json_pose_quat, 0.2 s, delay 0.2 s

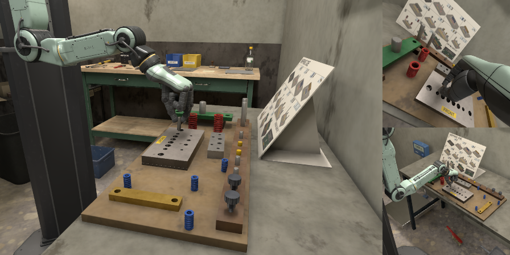R 379 378 98, 3 5 -100, 61 79 6, 0, tips 19 44 148, 23 69 150, 8 54 75, -14 51 67. Base. Camera 1065 107 321, -86 39 -33, 41 91 2
{"arm": {"position": [0.379, 0.378, 0.098], "rotation": [0.007, 0.323, 0.946, 0.027], "gripper": 0.000, "thumb": [0.019, 0.044, 0.148], "index": [0.023, 0.069, 0.150], "middle": [0.008, 0.054, 0.075], "ring": [-0.014, 0.051, 0.067]}, "base": [0.000, 0.000, 0.000]}

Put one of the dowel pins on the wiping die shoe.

{"arm": {"position": [0.379, 0.375, 0.095], "rotation": [0.007, 0.323, 0.946, 0.024], "thumb": [0.021, 0.060, 0.143], "index": [0.025, 0.054, 0.144], "middle": [0.008, 0.054, 0.076]}}
